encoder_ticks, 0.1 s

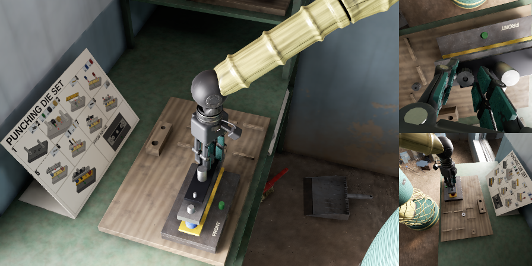R joints 161 15 24 113 -26 -57 59, 631 -130 181, 0 0 -100, 43 90 0, 34. Torso joints 493. Camera 354 596 1080, 27 -64 -72, -93 -37 -1
3876,2224,2316,3336,1753,1402,2718,34,493

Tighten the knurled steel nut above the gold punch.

3842,2287,2379,3335,1670,1363,2510,35,494
